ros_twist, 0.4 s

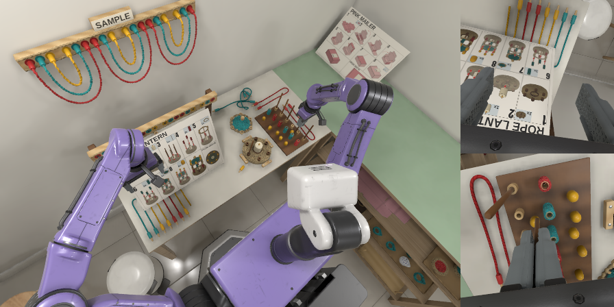R 363 -559 136, 0 0 -100, 6 100 0, 6. L 451 165 366, 0 0 -100, 0 100 0, 94. Base. Camera 121 182 1096, 30 -34 -89, -62 -78 9

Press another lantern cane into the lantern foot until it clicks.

right_twist: {linear: {x: 0.005, y: 0.244, z: 0.000}, angular: {x: 0.00, y: 0.00, z: 0.00}}
right_gripper: {position: 0.000}
left_twist: {linear: {x: 0.000, y: 0.000, z: 0.000}, angular: {x: 0.00, y: 0.00, z: 0.00}}
left_gripper: {position: 0.094}
cmd_vel: {linear: {x: 0.000, y: 0.000}, angular: {z: 0.000}}
